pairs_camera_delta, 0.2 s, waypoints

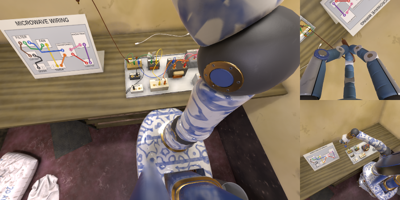R -216 -321 321, -45 -9 89, -42 -86 -30, 0, tips 0 -12 147, 6 2 149, -5 1 149. Base. Head -7 66. Camera 1455, 0 -41 -91

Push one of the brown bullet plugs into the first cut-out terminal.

position x=-35 y=+50 z=-14 rotation rx=+0.5 ry=-3.0 rz=-8.5 thumb thumb_x=+0 thumb_y=+6 thumb_z=-3 index index_x=-13 index_y=-6 index_z=-8 middle middle_x=+13 middle_y=-5 middle_z=-7 | base forward=+0 left=+0 turn_left=+0.0
